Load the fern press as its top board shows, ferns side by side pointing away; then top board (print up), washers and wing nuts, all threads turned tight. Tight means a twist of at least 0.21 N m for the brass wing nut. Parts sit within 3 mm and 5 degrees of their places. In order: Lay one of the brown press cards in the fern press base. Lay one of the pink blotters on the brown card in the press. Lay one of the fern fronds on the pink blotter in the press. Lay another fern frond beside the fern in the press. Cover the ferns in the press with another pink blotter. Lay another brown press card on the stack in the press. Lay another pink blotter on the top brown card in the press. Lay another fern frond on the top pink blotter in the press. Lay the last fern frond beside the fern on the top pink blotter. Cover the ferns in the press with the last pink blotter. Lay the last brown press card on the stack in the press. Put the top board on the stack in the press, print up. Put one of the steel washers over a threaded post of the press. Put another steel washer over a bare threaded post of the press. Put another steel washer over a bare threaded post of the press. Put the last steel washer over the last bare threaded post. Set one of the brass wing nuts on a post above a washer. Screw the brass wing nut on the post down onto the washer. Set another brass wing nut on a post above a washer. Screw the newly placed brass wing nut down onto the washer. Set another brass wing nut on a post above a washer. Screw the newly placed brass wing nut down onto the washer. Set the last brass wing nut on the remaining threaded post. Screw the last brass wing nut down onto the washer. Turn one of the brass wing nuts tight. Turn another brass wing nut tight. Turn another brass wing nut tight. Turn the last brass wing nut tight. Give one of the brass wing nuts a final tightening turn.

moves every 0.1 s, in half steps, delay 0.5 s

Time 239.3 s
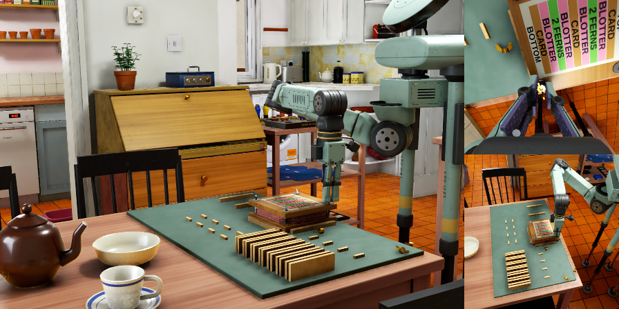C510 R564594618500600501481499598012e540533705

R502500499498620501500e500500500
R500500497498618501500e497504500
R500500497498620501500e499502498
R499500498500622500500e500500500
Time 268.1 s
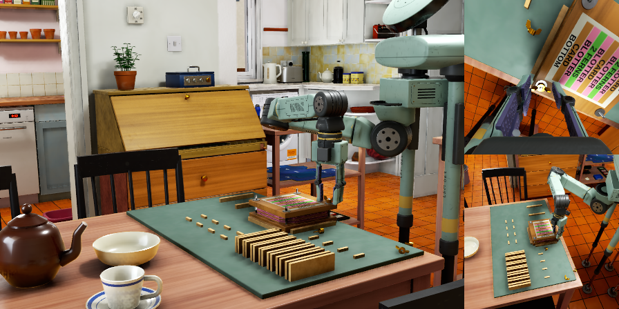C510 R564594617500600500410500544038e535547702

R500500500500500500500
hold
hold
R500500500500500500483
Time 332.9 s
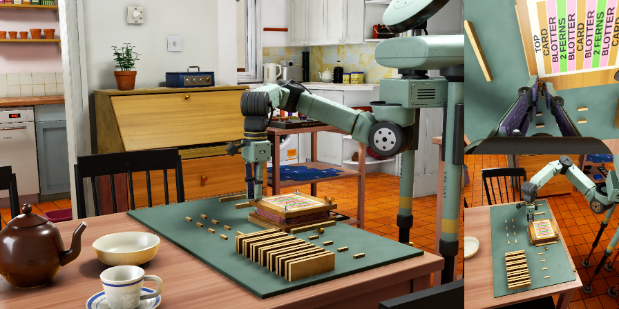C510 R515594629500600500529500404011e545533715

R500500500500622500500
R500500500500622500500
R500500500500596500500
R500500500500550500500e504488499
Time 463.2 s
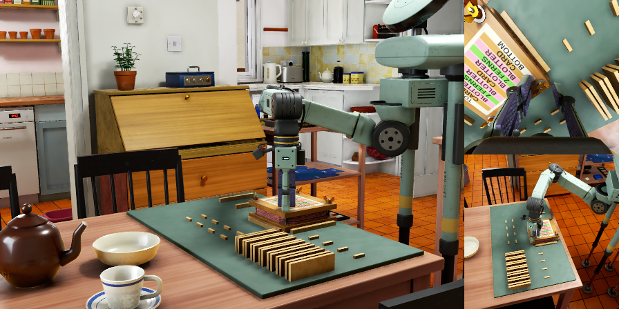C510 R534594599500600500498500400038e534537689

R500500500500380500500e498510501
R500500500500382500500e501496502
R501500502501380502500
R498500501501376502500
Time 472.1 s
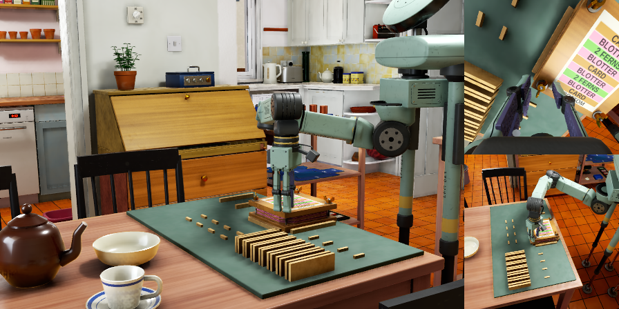C510 R534594599500600500538500593038e531548689

R500500500500378500500
R499500498500380500500
R500500500501412502500
R500500500501456502500
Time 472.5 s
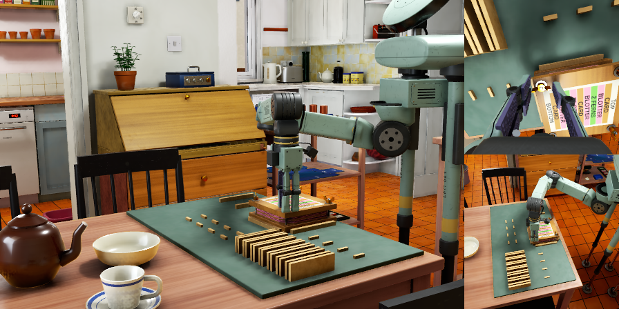C510 R534594599500600500455500589038e532548689

hold
hold
R502500499500502500483
hold
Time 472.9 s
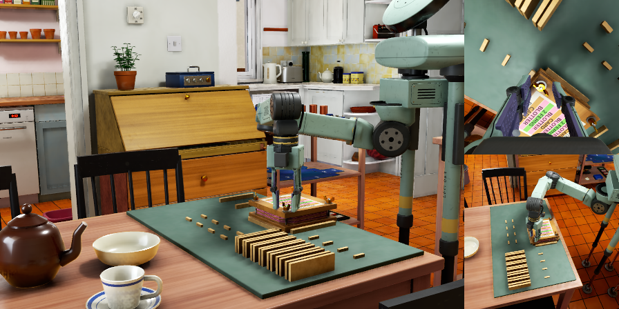C510 R533594599501600500403501526038e531550688

hold
hold
R498500501500502500476
R498500501500534500500
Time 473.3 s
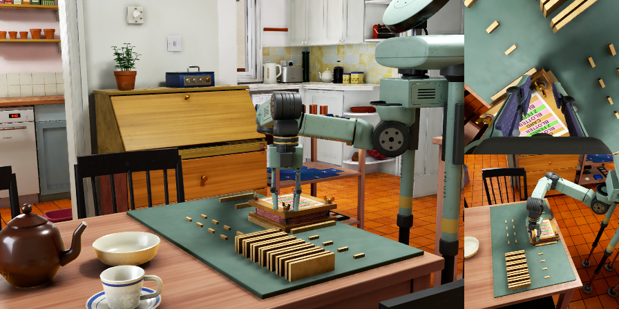C510 R533594599500600500400500507038e531550688

R498500501500580500500
R498500501500610500500
R500500500500620500500
R501500502500622500500
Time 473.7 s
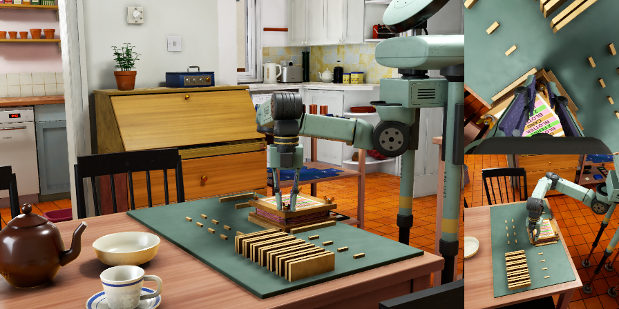C510 R534594599500600500400500508021e531550688

R501500502497622500500
R501500502497622500500
R502500499500622500500
R502500499500620500500
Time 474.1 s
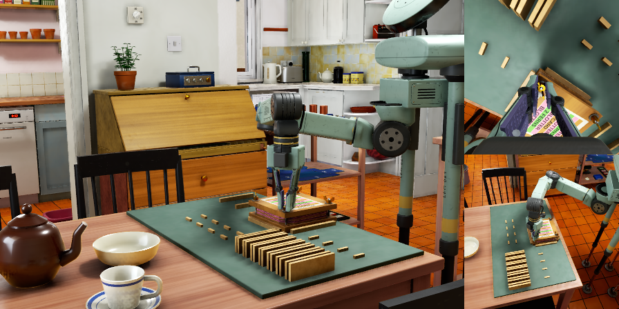C510 R534594599500600500414500550012e531548688

R502500499500622500500
R502500499498620501500
R502500499498620501500
R502500499498620501500e505486504
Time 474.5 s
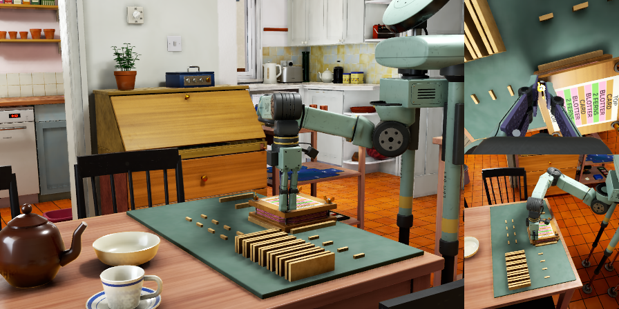C510 R534594599500600500482500598011e533542689

R502500499498622501500e501496502
R500500500498620501500e500502500
R499500498498622501500e498504501
R499500498498622501500
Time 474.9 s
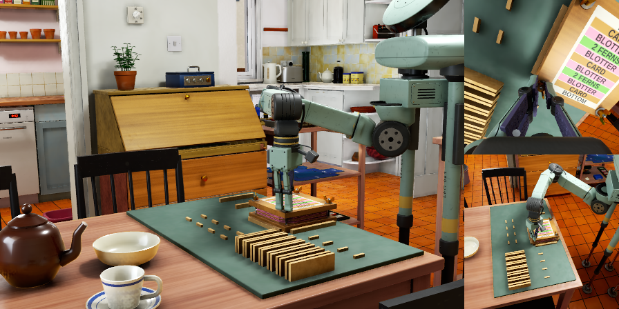C510 R534594599500600501562499578011e535536689

R499500498498622501500e500500500
R499500498500620500500e500502500
R499500498500622500500e502496499
R499500498500622500500e499502498
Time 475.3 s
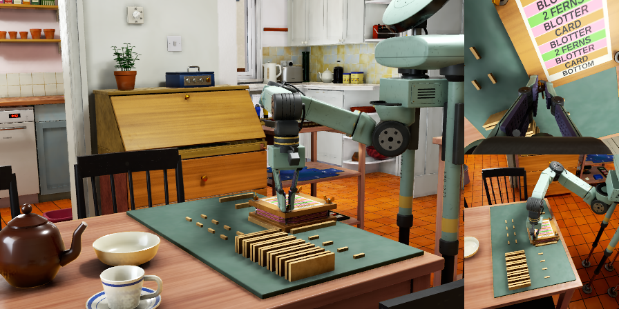C510 R534594599500600500600500506011e535533690

R499500498500620500500
R497500500500620500500e498504501
R498500501500620500500e500502503
R498500501500622500500e498504501
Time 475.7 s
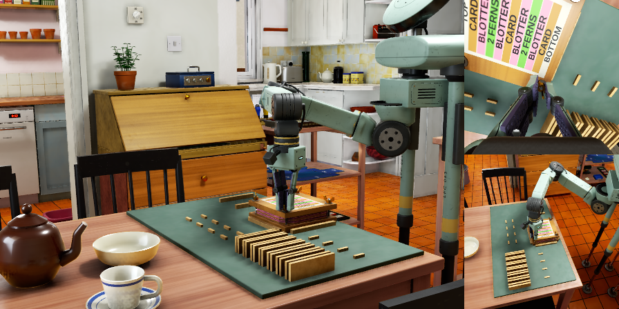C510 R534594599500600500570500428011e535534690

R498500501500622500500e498504501
R498500501500620500500
R498502501500620500500
R500502500500588500500e510476500
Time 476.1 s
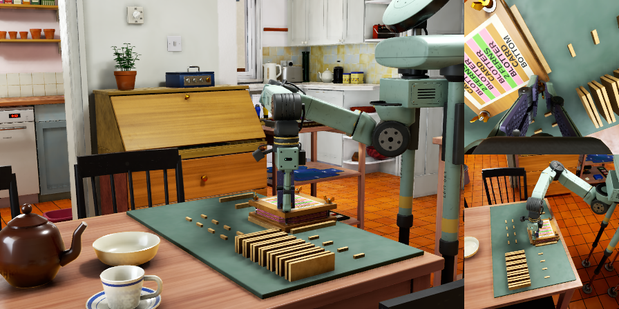C510 R534594599500600500503500400011e536533689

R500500500500542500500
hold
hold
R500500500500500500512
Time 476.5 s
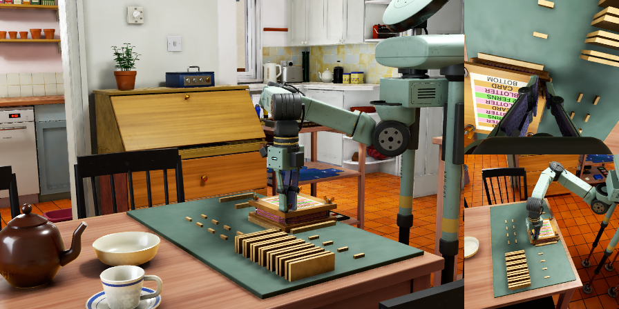C510 R534594599500600500420500441011e535533690

hold
hold
hold
R500500500500498500515
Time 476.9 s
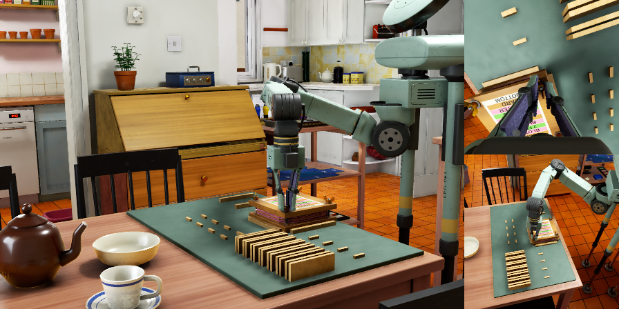C510 R534594599500600500403500476011e537530689

R500500500500466500500
R500500500500420500500
R500502500500388500500
R500502500500380500500
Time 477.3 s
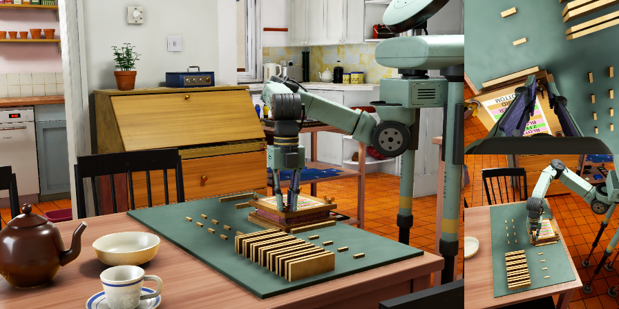C510 R534594599500600500403500476023e537530689

R500500500500376500500e486540498
R502498499500376500500
R502500499501380502500
R502502499501378502500
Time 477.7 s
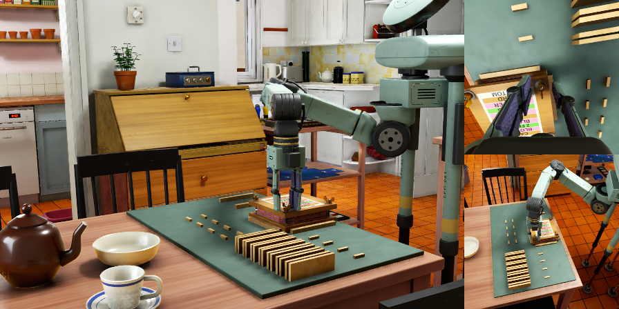C510 R534594599500600500412500453038e536532690

R500500500500380500500
R500500500500380500500e493534500
R501500502500378500500
R501502502501378502500
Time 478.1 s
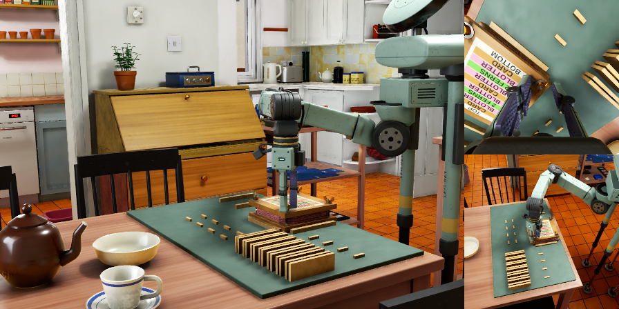C510 R534594599500600500477500403038e533539689

R500500500501378502500e501494502
R500500500500378500500
R500498500500380500500
R500500500500378500500e498508501
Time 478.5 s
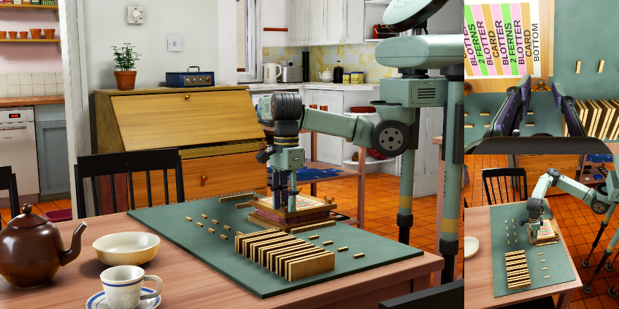C510 R534594599500600500558500419038e532545689

R500502500501378502500e502488503
R500500503501378502500
R500500503502378499500
R498500501502378499500e501494502
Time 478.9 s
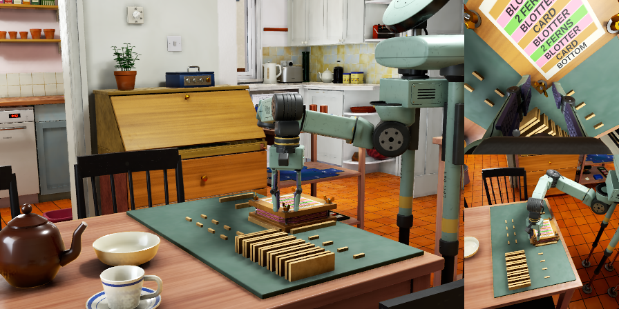C510 R534594599500600500600500490038e532547689

R499500498500376500500
R500498500500380500500e500500500
R500500500500378500500
R498500501501376502500e502490503
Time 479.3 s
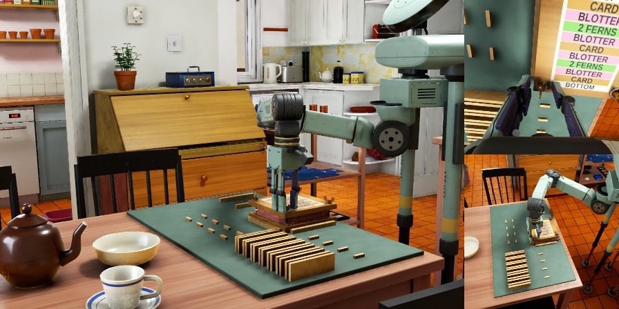C510 R534594599499600500572501569038e532547689

R500500500501380502500
R499500498500378500500
R500502497500380500500
R500500500500380500500
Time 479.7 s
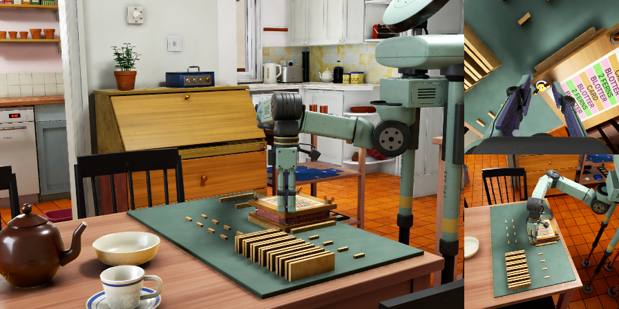C510 R534594599500600500496500600038e531548689

R500498500500412500500
R500500500500456500500
hold
hold
